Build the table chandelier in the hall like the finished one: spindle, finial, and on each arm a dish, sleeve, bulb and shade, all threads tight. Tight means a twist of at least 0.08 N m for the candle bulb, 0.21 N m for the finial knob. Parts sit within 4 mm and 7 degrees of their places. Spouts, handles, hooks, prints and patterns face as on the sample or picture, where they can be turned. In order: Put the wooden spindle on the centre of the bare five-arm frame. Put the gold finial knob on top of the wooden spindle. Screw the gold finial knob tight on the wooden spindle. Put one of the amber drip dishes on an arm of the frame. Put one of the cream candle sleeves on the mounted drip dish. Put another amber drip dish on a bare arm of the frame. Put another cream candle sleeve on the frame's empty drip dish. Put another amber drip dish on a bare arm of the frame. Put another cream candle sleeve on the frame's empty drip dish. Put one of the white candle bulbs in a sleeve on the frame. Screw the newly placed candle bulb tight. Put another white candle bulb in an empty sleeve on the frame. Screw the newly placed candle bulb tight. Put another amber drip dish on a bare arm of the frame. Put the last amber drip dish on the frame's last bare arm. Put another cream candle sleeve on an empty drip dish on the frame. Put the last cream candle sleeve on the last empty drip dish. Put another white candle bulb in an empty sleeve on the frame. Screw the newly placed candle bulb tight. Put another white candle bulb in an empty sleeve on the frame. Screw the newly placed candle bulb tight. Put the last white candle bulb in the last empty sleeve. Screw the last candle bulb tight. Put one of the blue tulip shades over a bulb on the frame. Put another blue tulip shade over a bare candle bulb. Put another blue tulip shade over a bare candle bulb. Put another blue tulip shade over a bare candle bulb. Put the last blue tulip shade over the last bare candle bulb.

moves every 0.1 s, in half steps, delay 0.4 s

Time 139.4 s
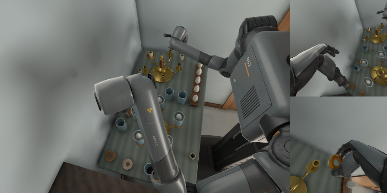C559 R536707479500600500562500579051t516512624i527579624m506579625r487542557e585674398 L463622321500600500556500417096t517513622i529394623m506393625r487460567e515630244

R496516499500504500500
R500512500
R500506500
hold
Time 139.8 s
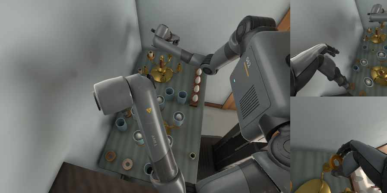C559 R527709478500600500578500562051t516512624i527579624m506579625r487542557e571671400 L463622321500600500556500417096t517513622i529394623m506393625r487460567e515630244

hold
hold
hold
R502500501499500498500
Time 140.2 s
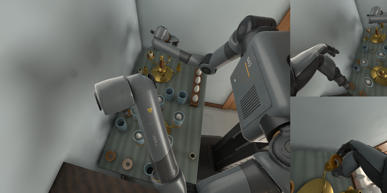C559 R527711478500600500579500561051t516512624i527579624m506579625r487542557e571671400 L463622321500600500556500417096t517513622i529394623m506393625r487460567e515630244

R503504503499500496500
R501508502
R500510500
R500510500
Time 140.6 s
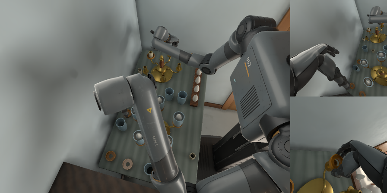C559 R527711478501600500579499561051t516512624i527579624m506579625r487542557e571670400 L463622321500600500556500417096t517513622i529394623m506393625r487460567e515630244

R502510499
R502510499
R500510500
hold
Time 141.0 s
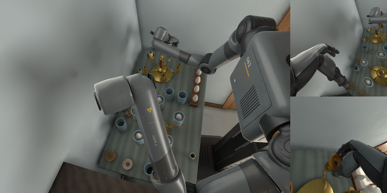C559 R527713478502600499579499561051t516512624i527579624m506579625r487542557e570670401 L463622321500600500556500417096t517513622i529394623m506393625r487460567e515630244

hold
hold
hold
R502518499
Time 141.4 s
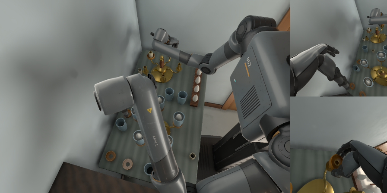C559 R527715478502600499579499561051t516512624i527579624m506579625r487542557e570670400 L463622321500600500556500417096t517513622i529394623m506393625r487460567e515630244

R502538499
R500542500
R499538498
R500524500
R500512500
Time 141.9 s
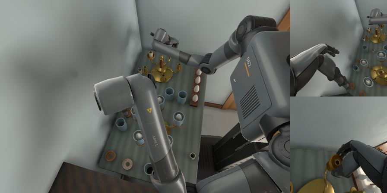C559 R527719479502600500579499561051t516512623i527579624m506579625r487542557e570670400 L463622320500600500556500417096t517513622i529394623m506393625r487460567e515630244

R500504500
hold
hold
hold
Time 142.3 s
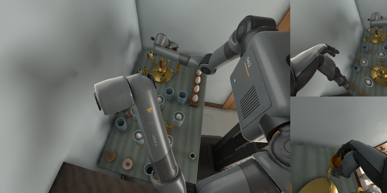C559 R527725478502600499579499561051t516512624i527579624m506579625r487542557e570670400 L463622321500600500556500417096t517513622i529394623m506393625r487460567e515630244

R500498500t502515498i499492499m500493498r500501500
R500494500t501505500i500497500m500498500r500501500
R502488499t500499500i500501500m500501500r500499500
R502480499t500499500r500499500
R500464500t500499500i500502500m500502500
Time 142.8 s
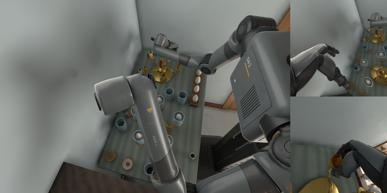C559 R527725478502600499579499561051t516512624i527579624m506579625r487542557e570670400 L463622321500600500556500417096t517513622i529394623m506393625r487460567e515630244

R500450500t500498500i500502500m500502500
R500456500t500495500i501506500m500507500r500500502
R500472500501500502500t500491500i501511500m500511500r500499505
R500484500t501493500r500498506
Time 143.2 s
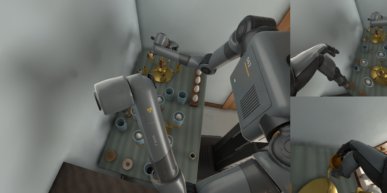C559 R527720478502600499579499561056t516509624i527581625m506581625r487542557e570670400 L463622321500600500556500417096t517513622i529394623m506393625r487460567e515630244

R500492500501500502500r500499506e507500504
Rm500502500r500500505
hold
Rr500500502
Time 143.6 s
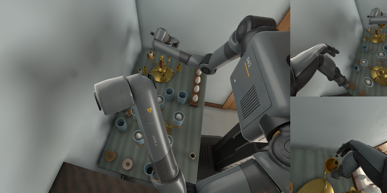C559 R527713478501600500579499561071t516503624i528590625m506590625r487541560e571671400 L463622321500600500556500417096t517513622i529394623m506393625r487460567e515630244

hold
R504498499t500503500i500497500m500497500
R516484504500498500500t500508500i499491500m500492500
R530470510500494500500t500512500i499488500m500488500
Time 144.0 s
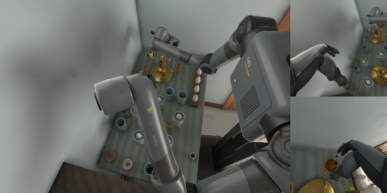C559 R527712478500600500579500561076t517500624i528593625m506593625r487540566e571670401 L463622321500600500556500417096t517513622i529394623m506393625r487460567e515630244

R556474521500488500500t500512500i499490500m500489500
R577492528500482500500t500504500i500498500m500498500
R579524527500482500500t500499500i500498500m500498500
R569556524500484500500t500498500i500499500
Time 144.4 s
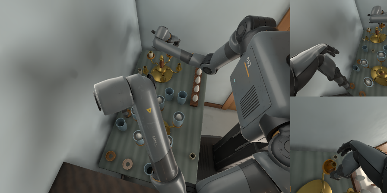C559 R530709479500600500578500563061t517508624i527584625m506585625r487540567e574671401 L463622321500600500556500417096t517513622i529394623m506393625r487460567e515630244

R554584520500488500500t500506500i500496500m500495499r500500499
R537598514500492500500t500502500i500499500m500498500r500500501
R521586506500494500500t500503500i500498500m500498500r500500501
R509566502i500501500m500501500
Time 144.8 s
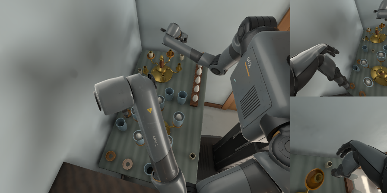C559 R546714485500600500569500573052t517511624i527580625m506580625r487540567e588673399 L464621321500600500556500417096t517513622i529394623m506393625r487460567e515630244

R502542499
R500522500i500501500
R500512500
hold
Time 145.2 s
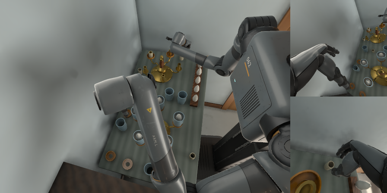C559 R552732487500600500565500576046t517515624i526578625m506578625r487540567e591674398 L463622321500600500556500417096t517513622i529394623m506393625r487460567e515630244

R499502498
hold
R500500500
Re506498505
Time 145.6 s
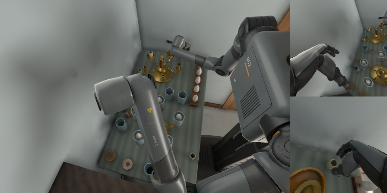C559 R552736487500600500565500576047t517515624i526579625m506579624r487540567e591674399 L463622321500600500556500417096t517513622i529394623m506393625r487460567e515630244

hold
hold
R499516502
R499530502
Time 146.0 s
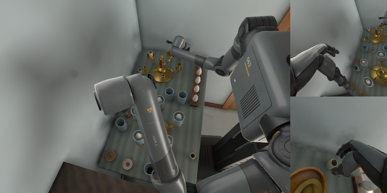C559 R552736487500600500565500576047t517515624i526579625m506579624r487540567e591674399 L463622321500600500556500417096t517513622i529394623m506393625r487460567e515630244

R499530502
R499522502
R500516500
R499510498
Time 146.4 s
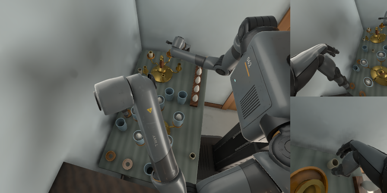C559 R552740488500600500565500576047t517515624i526579625m506579624r487540567e590673400 L463622321500600500556500417096t517513622i529394623m506393625r487460567e515630244

hold
hold
hold
Rt500506500i499494500m500495500
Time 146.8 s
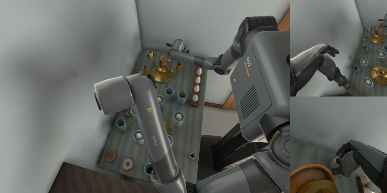C559 R552743488500600500565500576047t517515624i526579625m506579624r487540567e589673400 L463622321500600500556500417096t517513622i529394623m506393625r487460567e515630244

Rt500511500i499489500m500489500
Rt500512500i499488500m500488500
Rt500511500i499488500m500488500
Rt500501500i500499500m500499500r500500499
Rt501506498i500497499m500500499r500500498
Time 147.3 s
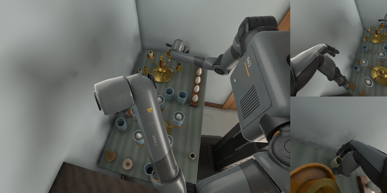C559 R551743488500600500565500576036t517521624i526573625m506573624r487540567e589673400 L463622321500600500556500417096t517513622i529394623m506393625r487460567e515630244

Rt502513496i500495498m500498498r500500497
Rt502515496i499493498m500495498r500500497
R500486500t501515496i499490497m500493498r500500497
R498460499r500500497
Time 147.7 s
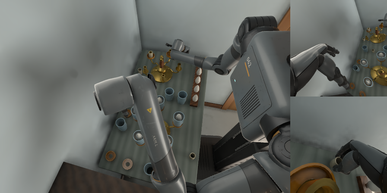C559 R552743488500600500565500576025t517526624i525568625m506567624r487540566e589673400 L463622321500600500556500417096t517513622i529394623m506393625r487460567e515630244

R488428495m500493498r500500497
R474398489r500500497
R462382484
R453378480r500501497e479498508
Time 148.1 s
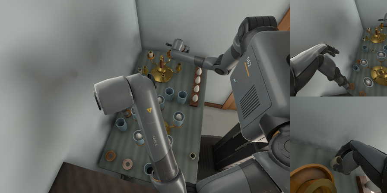C559 R551737487500600500565500576023t517527623i525567625m506566624r487540562e590673399 L463622321500600500556500417096t517513622i529394623m506393625r487460567e515630244

R443388477
R432404474
R430436475r500501499
R439478476
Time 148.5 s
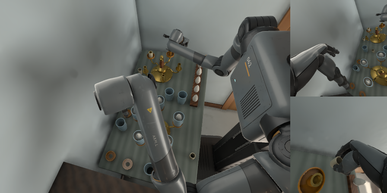C559 R542712484500600500565500576023t517527623i525567625m506566624r487541558e588674399 L463622321500600500556500417096t517513622i529394623m506393625r487460567e515630244

R460508483
R481520491
R493520498
R500514500
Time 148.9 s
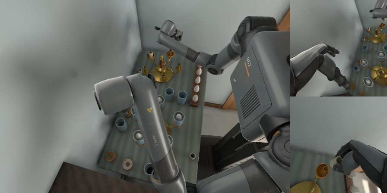C559 R530701479500600500565500576023t517527623i525567625m506566624r487542557e578672400 L463622321500600500556500417096t517513622i529394623m506393625r487460567e515630244

hold
hold
R500500500
hold
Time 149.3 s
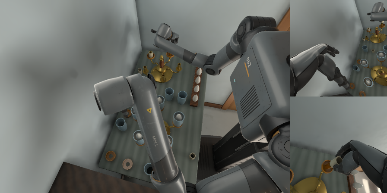C559 R527705478500600500565500576023t517527623i525567625m506566624r487542557e576672400 L463622321500600500556500417096t517513622i529394623m506393625r487460567e515630244

hold
R501504502
R499508502502500499500
R499510502
R500510500
R502510499
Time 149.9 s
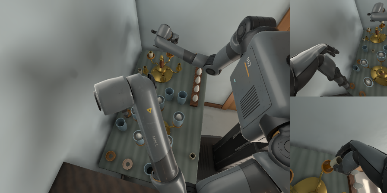C559 R527706478500600500565500576023t517527623i525567625m506566624r487542557e577672400 L463622321500600500556500417096t517513622i529394623m506393625r487460567e515630244

R500510500
R500510500
R500508500
hold
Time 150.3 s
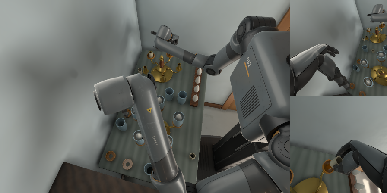C559 R527708478501600501565499576023t517527623i525567625m506566624r487542557e577672399 L463622321500600500556500417096t517513622i529394623m506393625r487460567e515630244

hold
hold
R500520500
R500538500
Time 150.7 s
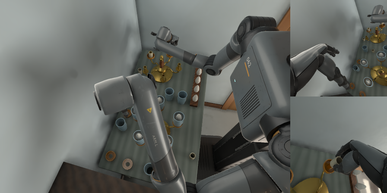C559 R527710478501600501565499576023t517527623i525567625m506566624r487542557e577672399 L463622321500600500556500417096t517513622i529394623m506393625r487460567e515630244

R500538500
R500530500
R502522499
R500512500
hold
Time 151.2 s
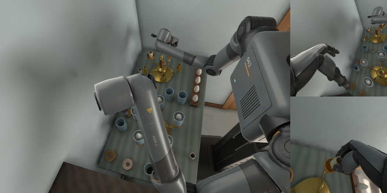C559 R527716478501600501565499576023t517527623i525567625m506566624r487542557e577672399 L463622321500600500556500417096t517513622i529394623m506393625r487460567e515630244

hold
hold
R500500500t502511497i499493498m500495498
R500498500t501504499i500498499m500498499
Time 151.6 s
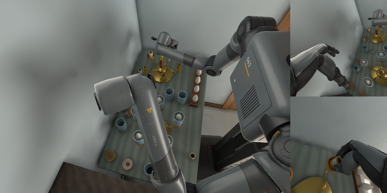C559 R527719478500600501565499576023t516527623i525567624m506566624r487542557e577672398 L463622320500600500556500417096t517513622i529394623m506393625r487460567e515630244

R501492498t500499500i500501500m500501500
R499482498i500501500m500502500
R497462497500498500500t500499500i500502500m500502500e504498507
R493440492500494500500t500498500i500502500m500502500
R482418474500482500500t500494500i501506500m500506500r500499501
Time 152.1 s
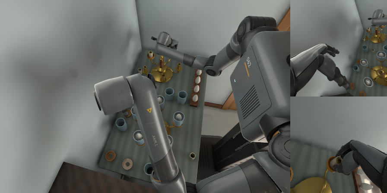C559 R527718478501600501565499576025t517526623i525568624m506566624r487542557e577673398 L463622321500600500556500417096t517513622i529394623m506393625r487460567e515630244

R469406457500468500500t500489500i501510500m500511500r500499505
R457416439500456500500t500485500i501514500m500515500r500499505
R450440429499450498500t500483500i502516500m500517500r500499506
R442468421499442498500t500486500i501513500m500514500r500499505e523506485
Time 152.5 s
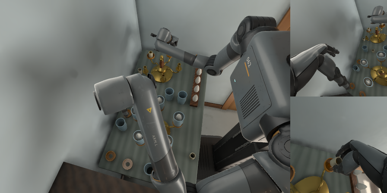C559 R525706475500600501560499580031t517523623i526572625m506570624r487542557e578673399 L463622321500600500556500417096t517513622i529394623m506393625r487460567e515630244

R438492416500438500500e534504496
R436504415498436501500r500500502e535504500
R435510413498434501500e526502497
R435522413498434501500e522502496
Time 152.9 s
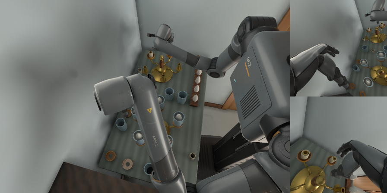C559 R514692460501600501526499597069t517504624i528590625m506590624r487540564e582674395 L463622320500600500556500417096t517513622i529394623m506393625r487460567e515630244

R435532413498436501500e518502499
R434538411498436501500e513500502
R435540413498434501500
R436542415498434501500
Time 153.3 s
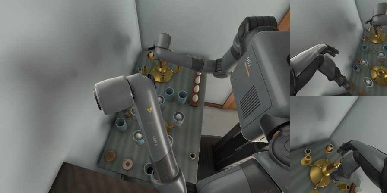C559 R498695439500600501471499596076t517500623i528593625m506593624r487540566e588675395 L463622321500600500556500417096t517513622i529394623m506393625r487460567e515630244

R434542415498436501500
R433542413498436501500
R433542413498434501500
R436542415498434501500
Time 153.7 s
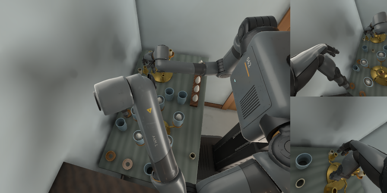C559 R484703419500600501429500570076t517500624i528593625m506593624r487540566e589674396 L463622321500600500556500417096t517513622i529394623m506393625r487460567e515630244

R434542415498436501500
R434542415498436501500
R434540415498436501500
R434540415498436501500
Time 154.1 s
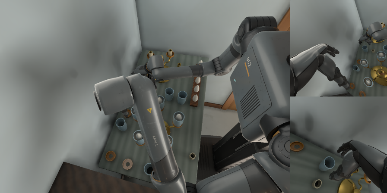C559 R471711402501600501406500533076t517500624i528593625m506593624r487540566e583673400 L463622321500600500556500417096t517513622i529394623m506393625r487460567e515630244

R434542417498436501500
R440544430498444501500
R450546444499456502500
R469554465499472502500
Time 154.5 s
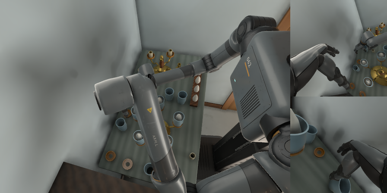C559 R456721380501600501402501479076t517500624i528593625m506593624r487540566e568669402 L463622321500600500556500417096t517513622i529394623m506393625r487460567e515630244

R486558487498488501500
R497546497
R501526502
R501514502
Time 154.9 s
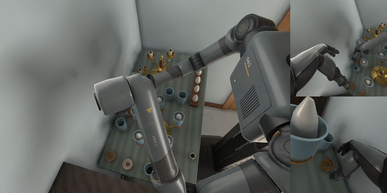C559 R447730369500600501412500452076t517501624i528593625m506593624r487540566e553663399 L463622320500600500556500417096t517513622i529394623m506393625r487460567e515630244

R498508501
hold
hold
hold
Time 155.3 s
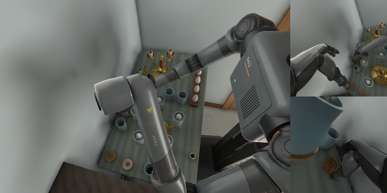C559 R447738369500600500413500451076t517501624i528593625m506593624r487540566e550662396 L463622321500600500556500417096t517513622i529394623m506393625r487460567e515630244

R502520501
R504538499
R501540498
R499532498
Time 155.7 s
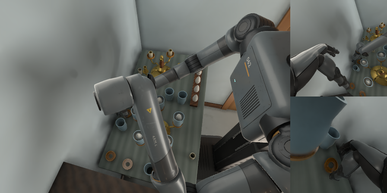C559 R447738369500600500413500451076t517501624i528593625m506593624r487540566e550662396 L463622321500600500556500417096t517513622i529394623m506393625r487460567e515630244

R500522500
R502512499
R500506500
hold
